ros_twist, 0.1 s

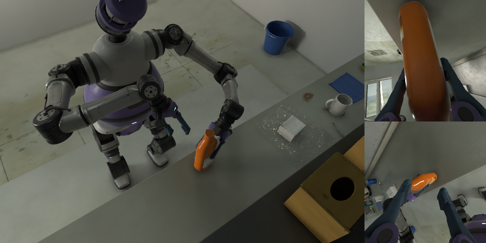R 512 -6 320, 44 28 -85, -65 -55 -52, 58. L 558 112 125, 20 -74 -65, 96 27 0, 60. Camera 969 -340 1168, -46 35 -81, 56 83 4

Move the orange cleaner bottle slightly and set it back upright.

right_twist: {linear: {x: -0.054, y: -0.079, z: -0.006}, angular: {x: -0.01, y: -0.34, z: 0.31}}
right_gripper: {position: 0.058}
left_twist: {linear: {x: -0.009, y: 0.016, z: -0.023}, angular: {x: 0.00, y: 0.00, z: 0.00}}
left_gripper: {position: 0.051}
